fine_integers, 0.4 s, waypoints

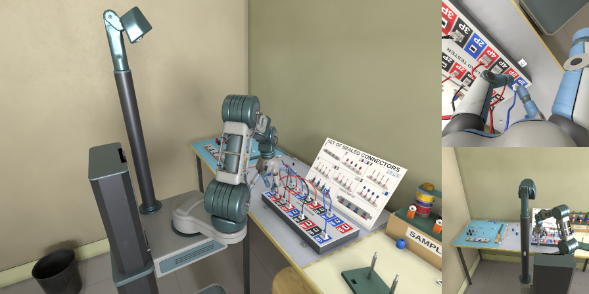R 456 61 120, 13 0 -99, 2 100 0, 15, tips 0 -17 157, 124 0 138, 0 17 157, -124 0 138. Base. Camera -130 -678 731, 39 83 -40, 89 -45 -5
45626,6058,11983,233,30133,42,1490,0,-1724,15731,12386,0,13791,0,1666,15733,-12399,0,13792,0,0,0

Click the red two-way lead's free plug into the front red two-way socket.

39882,6277,15369,305,30012,-14,1511,0,-1790,15767,12441,0,13753,0,1636,15737,-12486,0,13712,-18,0,0
